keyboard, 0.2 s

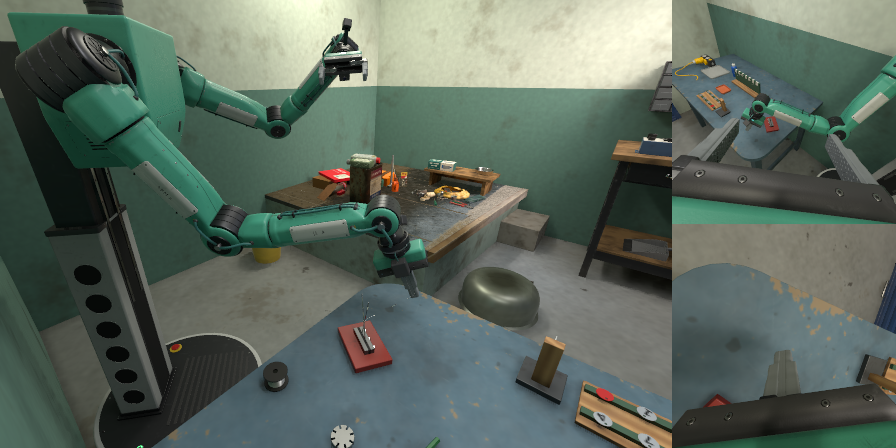R 179 452 614, 39 92 0, 90 -39 -19, 0. L 19 -2 981, -4 41 -91, -99 7 8, 110. Camera 527, 0 41 91, 100 0 0

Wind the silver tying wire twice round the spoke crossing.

R> d20 s47 i3 e10 l1
